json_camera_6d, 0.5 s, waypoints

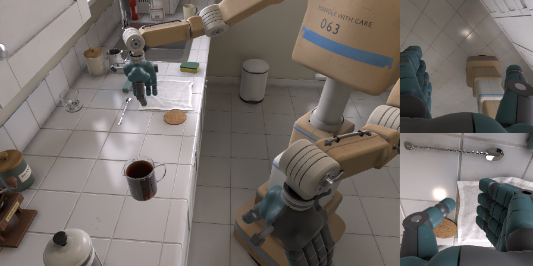R -247 -166 1300, 2 72 70, -3 -70 72, 44, tips 0 -36 180, 43 33 183, 14 33 183, -14 33 183, -43 33 183. L 182 254 665, 1 74 67, -65 -51 57, 156, tips 0 97 180, 43 -93 183, 14 -93 183, -14 -93 183, -43 -93 183. Camera 817, 0 -74 -67
{"right": {"position": [-0.247, -0.166, 1.300], "rotation": [-0.999, 0.035, -0.005, -0.028, -0.696, 0.717], "gripper": 0.044, "thumb": [0.000, -0.036, 0.180], "index": [0.043, 0.033, 0.183], "middle": [0.014, 0.033, 0.183], "ring": [-0.014, 0.033, 0.183], "little": [-0.043, 0.033, 0.183]}, "left": {"position": [0.182, 0.254, 0.665], "rotation": [-0.764, 0.437, -0.475, -0.646, -0.509, 0.569], "gripper": 0.156, "thumb": [0.000, 0.097, 0.180], "index": [0.043, -0.093, 0.183], "middle": [0.014, -0.093, 0.183], "ring": [-0.014, -0.093, 0.183], "little": [-0.043, -0.093, 0.183]}}

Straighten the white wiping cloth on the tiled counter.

{"right": {"position": [-0.250, -0.135, 1.331], "rotation": [-1.000, 0.018, 0.008, -0.006, -0.697, 0.717], "gripper": 0.045, "thumb": [0.000, -0.037, 0.181], "index": [0.043, 0.033, 0.183], "middle": [0.014, 0.034, 0.183], "ring": [-0.014, 0.034, 0.183], "little": [-0.043, 0.033, 0.183]}, "left": {"position": [0.182, 0.254, 0.665], "rotation": [-0.764, 0.436, -0.476, -0.646, -0.510, 0.569], "gripper": 0.156, "thumb": [0.000, 0.097, 0.180], "index": [0.043, -0.093, 0.183], "middle": [0.014, -0.093, 0.183], "ring": [-0.014, -0.093, 0.183], "little": [-0.043, -0.093, 0.183]}}
